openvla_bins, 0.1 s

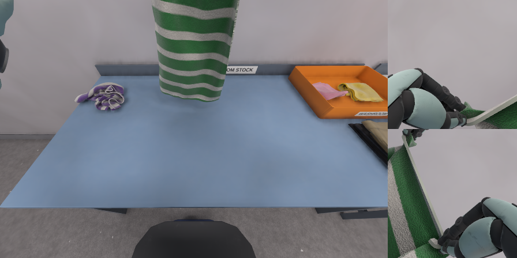R 100 -411 214, 0 -23 97, -57 -80 -19, 0, tips 11 34 104, 18 37 104, 3 43 106. L -110 -410 214, 0 -23 97, 31 92 22, 0, tips 11 -32 105, 19 -43 106, 4 -41 106. Base. Head 0 40. Camera 1277, 0 -60 -80

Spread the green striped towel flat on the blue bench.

127 128 128 128 128 128 0 128 128 128 128 128 128 128 128 128 128 128 127 128 128 128 0 128 128 128 128 128 128 128 128 128 128 128 128 128 128
